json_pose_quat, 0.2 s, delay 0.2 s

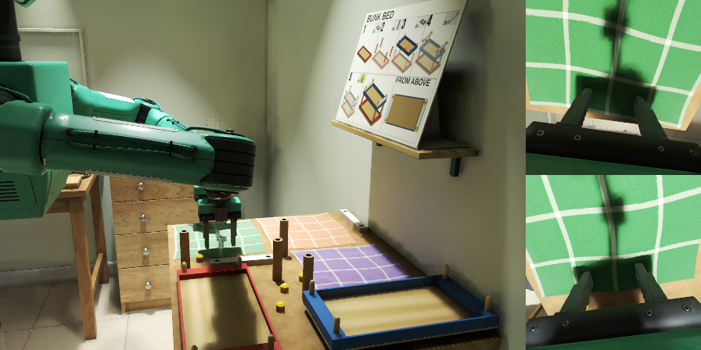R 499 102 27, 0 0 -100, 100 0 0, 61. L 500 274 26, 0 0 -100, -100 1 0, 61. Base. Camera 361 -998 518, 22 94 -26, 97 -23 0
{"right": {"position": [0.499, 0.102, 0.027], "rotation": [0.000, 0.708, 0.707, -0.001], "gripper": 0.061}, "left": {"position": [0.500, 0.274, 0.026], "rotation": [0.001, -0.702, 0.712, 0.001], "gripper": 0.061}, "base": [0.000, 0.000, 0.000]}

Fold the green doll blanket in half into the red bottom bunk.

{"right": {"position": [0.499, 0.103, 0.020], "rotation": [-0.002, 0.711, 0.703, 0.002]}, "left": {"position": [0.502, 0.275, 0.019]}}
